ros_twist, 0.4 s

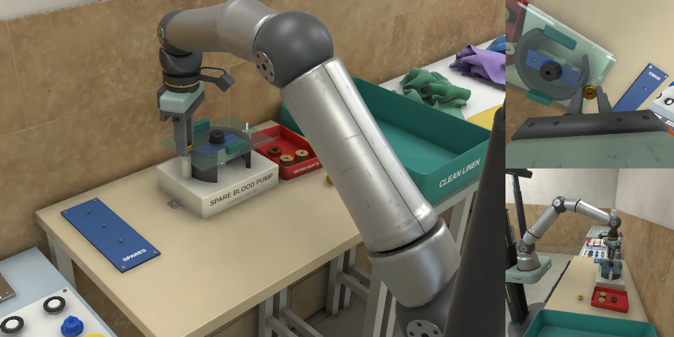R 636 -25 126, 0 0 -100, -55 83 0, 24. Camera -239 576 710, 64 -57 -52, -66 -75 1

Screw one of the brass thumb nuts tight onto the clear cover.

twist: {linear: {x: 0.000, y: 0.000, z: -0.003}, angular: {x: 0.00, y: 0.00, z: 0.01}}
gripper: {position: 0.035}
